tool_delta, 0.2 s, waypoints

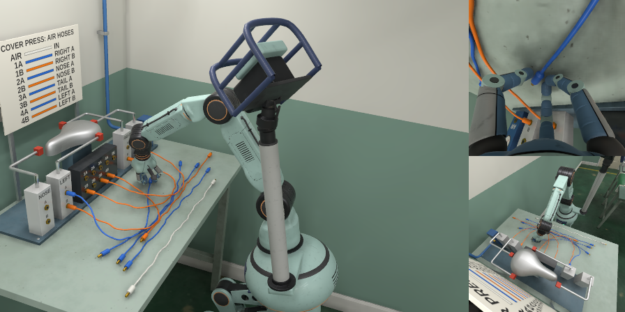R -269 904 1545, 2 92 38, -100 5 -7, 16, tips 0 -33 146, 5 3 146, -9 4 148. Base. Camera 919, 4 44 90, 100 -10 0

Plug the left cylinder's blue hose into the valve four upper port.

R501500504500500500502t500503501i499499501m505498499 B500500500
